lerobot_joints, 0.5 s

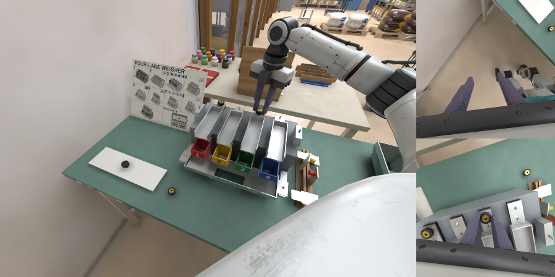R joints 80 61 -68 77 82 -101 88, 505 -452 988, 0 0 -100, -96 -29 0, 28. L joints 129 78 -103 125 111 -105 49, 320 335 1091, 0 0 -100, 1 -100 0, 61. Torso joints 390. Base. Head -27 46. Camera 141 -37 1360, 61 -32 -72, -46 -89 0
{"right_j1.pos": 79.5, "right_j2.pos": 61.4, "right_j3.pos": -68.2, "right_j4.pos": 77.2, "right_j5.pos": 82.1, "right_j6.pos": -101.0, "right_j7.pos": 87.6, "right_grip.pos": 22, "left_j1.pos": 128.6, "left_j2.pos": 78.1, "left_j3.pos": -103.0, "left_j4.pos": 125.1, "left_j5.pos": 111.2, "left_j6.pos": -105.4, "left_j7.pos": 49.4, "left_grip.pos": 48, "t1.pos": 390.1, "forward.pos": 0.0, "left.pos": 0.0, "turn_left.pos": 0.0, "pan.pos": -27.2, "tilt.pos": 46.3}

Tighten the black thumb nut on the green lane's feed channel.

{"right_j1.pos": 78.5, "right_j2.pos": 61.0, "right_j3.pos": -66.7, "right_j4.pos": 77.0, "right_j5.pos": 81.3, "right_j6.pos": -101.6, "right_j7.pos": 147.1, "right_grip.pos": 18, "left_j1.pos": 128.5, "left_j2.pos": 78.1, "left_j3.pos": -103.1, "left_j4.pos": 125.1, "left_j5.pos": 111.2, "left_j6.pos": -105.4, "left_j7.pos": 49.4, "left_grip.pos": 48, "t1.pos": 390.1, "forward.pos": 0.0, "left.pos": 0.0, "turn_left.pos": 0.0, "pan.pos": -27.2, "tilt.pos": 46.3}
